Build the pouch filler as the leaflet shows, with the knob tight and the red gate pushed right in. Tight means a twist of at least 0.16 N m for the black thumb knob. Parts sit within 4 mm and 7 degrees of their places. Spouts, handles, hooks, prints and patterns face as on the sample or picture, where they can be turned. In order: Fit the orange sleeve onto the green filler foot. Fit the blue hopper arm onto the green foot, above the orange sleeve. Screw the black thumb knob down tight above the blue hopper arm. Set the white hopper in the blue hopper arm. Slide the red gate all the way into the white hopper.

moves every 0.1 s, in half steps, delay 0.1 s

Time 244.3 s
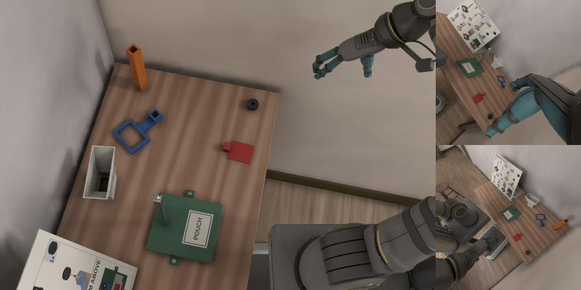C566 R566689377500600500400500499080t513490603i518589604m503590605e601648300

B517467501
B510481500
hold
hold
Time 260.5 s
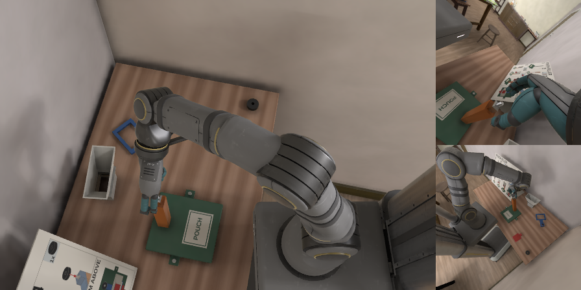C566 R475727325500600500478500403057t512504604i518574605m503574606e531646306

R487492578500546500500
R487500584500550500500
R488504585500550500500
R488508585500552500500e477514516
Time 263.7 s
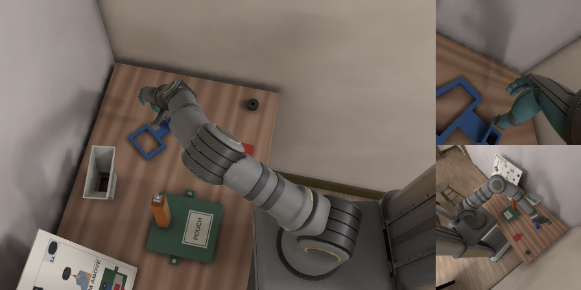C566 R465778400500600500432500573057t512504604i518574605m503574606e503680326

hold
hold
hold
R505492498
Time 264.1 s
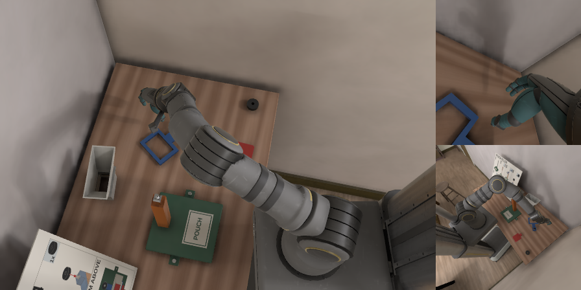C566 R464779400500600500433500574057t512504604i518574605m503574606e503681326

R516486494
R542484484
R569488474
R588494465500502500500
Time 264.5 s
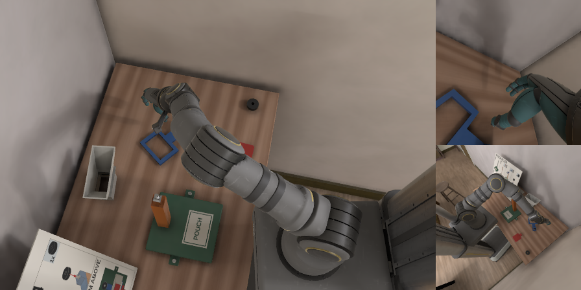C566 R468777399500600500433500574057t512504604i518574605m503574606e503679325

R592502462
R575508470
R550514481498500499500
R526512490
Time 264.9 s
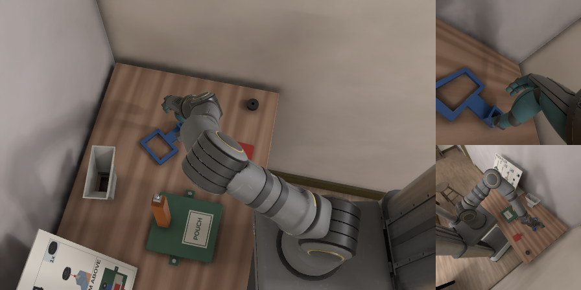C566 R482777393500600501433499575057t512504604i518574605m503574606e504674321

hold
hold
hold
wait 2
R500512500t501503500i500497500m500497500
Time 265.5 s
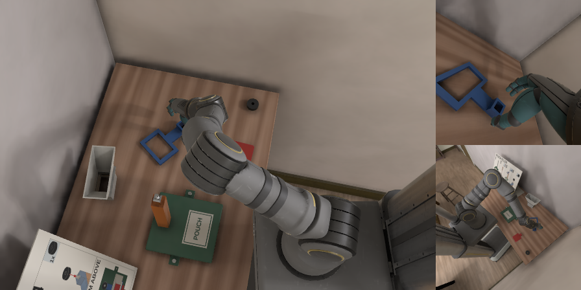C566 R484778392500600500433500574057t512504604i518574605m503574606e503675321

R502526501t501505500i500495500m500495500
R503538499t500505500i500495500
R500538500t500505500i500495500m500495500
R500528500t500505500i500495500m500495500
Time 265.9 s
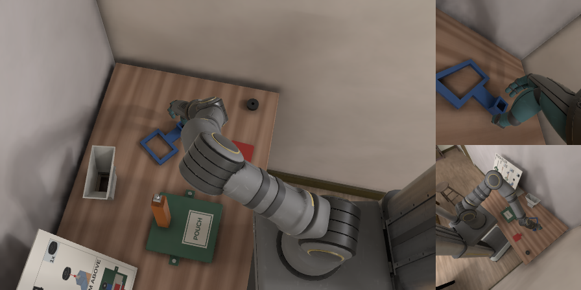C566 R484782392500600500433500574049t513508604i518570605m503570606e502678321

Ri500495500m500494500
Rt500504500i500495500m500494500
Rt500504500i500495500m500494500
Rt500504500i500495500m500494500
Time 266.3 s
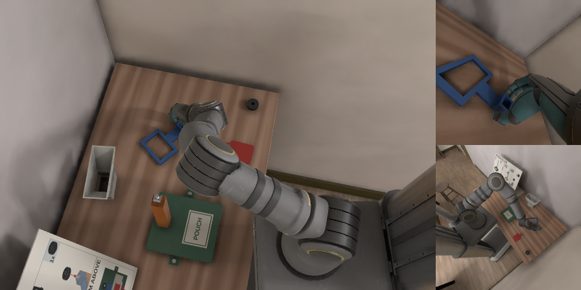C566 R484785392500600500433500574039t513513604i518564605m503564606e501681322

Rt500504500i500495500m500494500
Rt500504500i500495500m500494500
Rt500504500i500495500m500494500
Rt500505500i500495500m500494500
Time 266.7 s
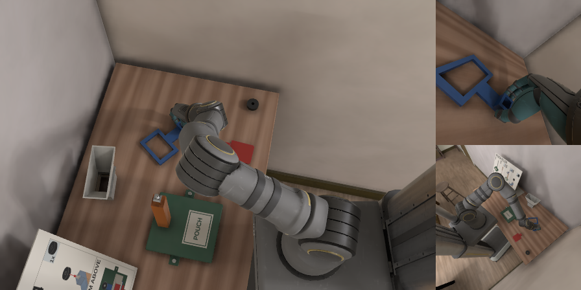C566 R484785392500600500433500574027t513517605i518558605m503557606e501681322

Rt500499500i500495500m500499499
Rt500502500i500499500m500497499
Rt500511498i500495498m501496498
R500494500t501519496i499491497m501493498
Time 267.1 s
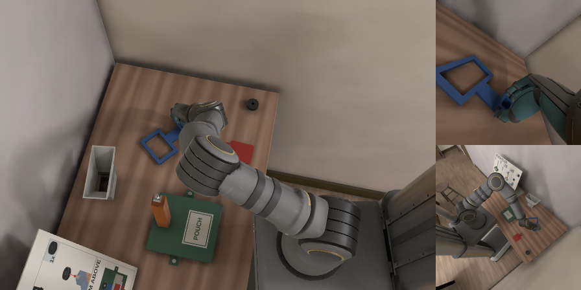C566 R484785392500600500433500574025t513516605i518554606m503554606e501681322

R500482500t502523493i499488496m501492497
R498464499502492501500
R498448499502480501500t501522494i500487496m500490497
R499436497500468500500
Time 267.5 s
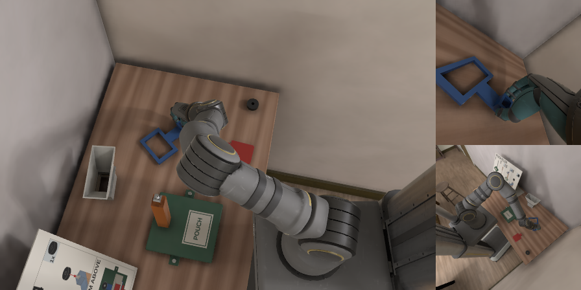C566 R484783392500600500433500574022t513519604i517554605m504554606e501679321

R498428495500458500500m500490496
R500422491500454500500
R499420487500450500500
R498418484498450499500
